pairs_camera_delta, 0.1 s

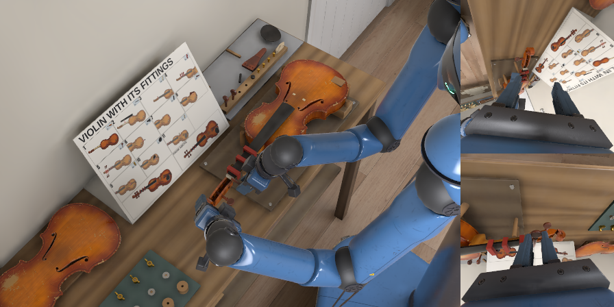R 38 81 1666, -41 38 83, -40 74 -54, 20. L -39 130 1512, -12 -26 96, -80 -54 -25, 63. Base. Camera 2378, -2 -57 -82

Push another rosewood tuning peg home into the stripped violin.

R: position x=+0 y=+23 z=+21 rotation rx=+1.5 ry=-1.3 rz=-1.0 grip=-20 | L: position x=+0 y=-1 z=+0 | base forward=+0 left=+0 turn_left=+0.0
